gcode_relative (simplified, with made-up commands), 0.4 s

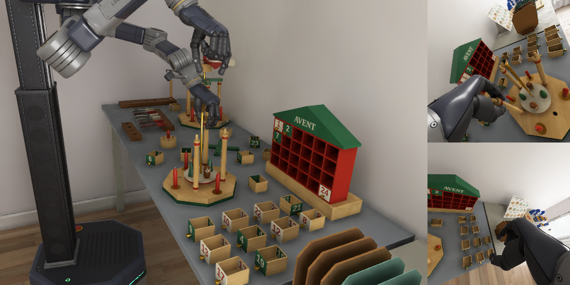R 404 -623 443, 0 0 -100, 86 -50 0, 22, tips 15 21 124, 15 73 126, 7 43 74, -10 40 66, -21 39 59. L 469 -326 203, 1 -3 -100, -71 70 -3, 9, tips 15 -34 124, 24 -56 126, 6 -59 125, -10 -42 56, -22 -42 51. Base. Camera 209 -1388 568, 24 90 -37, 97 -25 4

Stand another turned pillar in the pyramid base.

T1 G91 G1 X0.0 Y0.0 Z0.0 A0.0 B0.0 C0.0 S22.5
T2 G91 G1 X0.3 Y-0.1 Z-2.4 A0.0 B0.0 C0.0 S0.0
